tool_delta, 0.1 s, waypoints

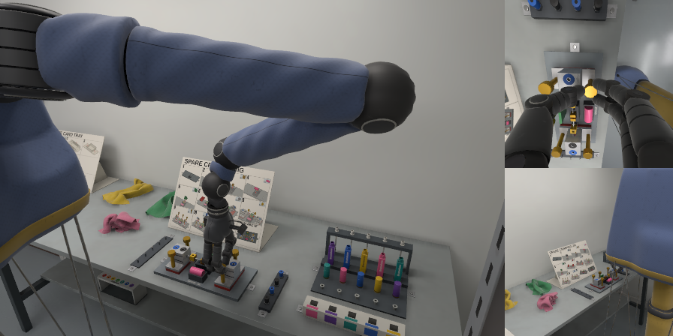R -107 641 806, 0 100 2, -45 2 -89, 12, tips 0 -18 176, 15 15 178, -15 17 177. Base. Camera 1543, -1 38 92, 100 3 0

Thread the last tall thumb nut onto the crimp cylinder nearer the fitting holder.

R502501500501501590488t500514494i500490497m500490497 B500500500
